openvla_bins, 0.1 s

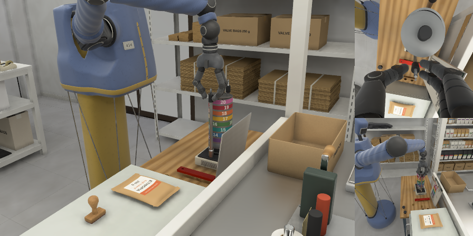R 135 -97 1503, 3 93 35, 91 12 -39, 25, tips 0 -24 176, 15 23 178, -15 24 178. Base. Camera 1556, -4 -93 -36

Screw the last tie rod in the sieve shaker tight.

128 128 128 127 94 115 42 128 128 128 128 128 128 128 128 128 128 128 128
